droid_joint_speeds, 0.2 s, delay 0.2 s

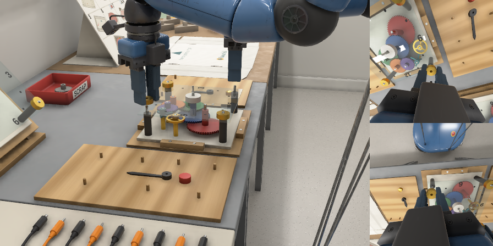R joints -21 -9 117 0 -108 -165, 354 -110 108, 0 -1 -100, -10 99 -1, 24. L joints -20 17 84 0 -101 167, 513 53 102, 0 -1 -100, 55 84 0, 24. Torso joints 831. Base. Camera 231 913 440, 21 -89 -40, -97 -22 -1

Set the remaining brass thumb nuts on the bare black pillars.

[-0.03, 0.02, -0.02, -0.02, -0.02, 0.01, 1.00, 0.01, 0.00, 0.00, 0.00, 0.00, -0.01, 1.00, 0.000, 0.000, 0.000, 0.00]
